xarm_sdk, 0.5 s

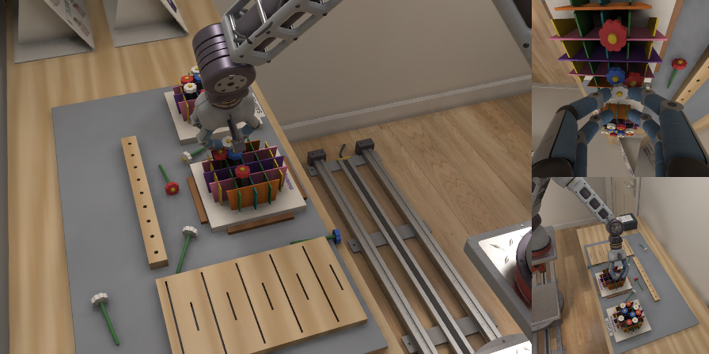R 679 -440 122, -9 -45 -89, 99 0 -10, 21, tips 18 -19 147, 18 18 147, -18 18 146, -18 -18 146. Base. Camera 862 333 777, -23 -68 -70, -95 32 0
arm.set_servo_cartesian([678.5, -440.2, 121.8, -173.6, 26.7, 92.8])
arm.set_gripper_position(144)
arm.move_thumb(18.1, -19.1, 147.1)
arm.move_index(18.4, 18.3, 146.5)
arm.move_middle(-18.4, 18.0, 146.3)
arm.move_ring(-18.4, -18.0, 146.3)
base.move(0.0, 0.0, 0.0)

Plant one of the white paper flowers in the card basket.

arm.set_servo_cartesian([678.6, -440.3, 121.4, -173.5, 26.8, 92.8])
arm.set_gripper_position(116)
arm.move_thumb(18.8, -15.9, 145.9)
arm.move_index(18.4, 17.8, 146.5)
arm.move_middle(-18.4, 15.9, 146.3)
arm.move_ring(-18.4, -16.0, 146.4)
